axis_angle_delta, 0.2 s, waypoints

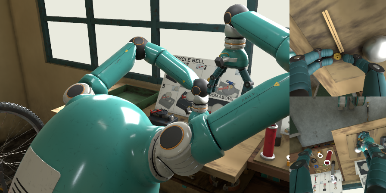R 404 -172 282, 0 0 -100, 0 100 0, 126, tips 0 -75 146, 12 74 147, -12 74 147. L 461 -11 14, -1 0 -100, 96 -27 -1, 20, tips 0 19 130, 12 -18 131, -12 -18 131. Base. Camera -365 -621 603, 63 70 -35, 74 -68 -3

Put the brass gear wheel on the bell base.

right position: 0.0 0.0 0.0
left position: 0.0 0.0 0.0; gripper: 1.1; thumb: 0.0 -0.5 0.0; index: 0.0 0.5 0.0; middle: 0.0 0.5 0.0
base: 0.0 0.0 0.0
